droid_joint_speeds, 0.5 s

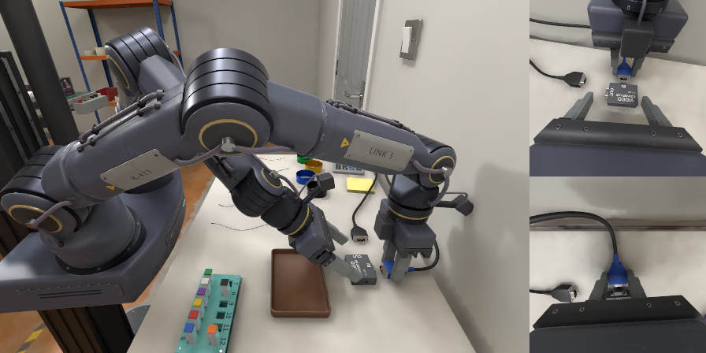R joints 9 60 15 55 -35 70 17, 631 -239 18, -3 0 -100, -7 -100 1, 33. L joints -68 78 -30 75 -50 25 97, 547 -221 37, 74 -6 -67, -7 -100 1, 88. Torso joints 512. Base. Camera 373 -613 426, 5 88 -47, 100 -7 -3

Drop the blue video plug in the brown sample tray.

[-0.01, -0.06, 0.01, 0.00, 0.02, 0.06, -0.02, 1.00, 0.32, -0.62, 0.42, 0.39, 0.20, 0.24, -0.63, 0.20, 0.000, 0.000, 0.000, 0.000]
